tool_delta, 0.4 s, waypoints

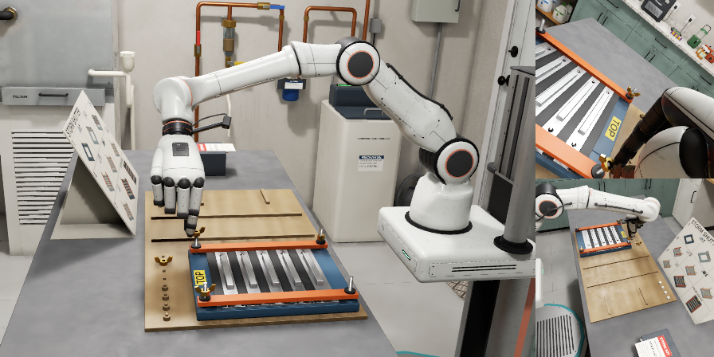R -138 550 1206, 1 100 -7, 18 -7 -98, 0, tips 21 57 177, 23 76 178, 9 64 89, -15 61 79, -31 60 72. Base. Camera 645, 2 34 94, 100 -5 0

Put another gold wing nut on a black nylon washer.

R500500502500500500500t501512496i502488496m500500500r500501500l501500500 B501499500
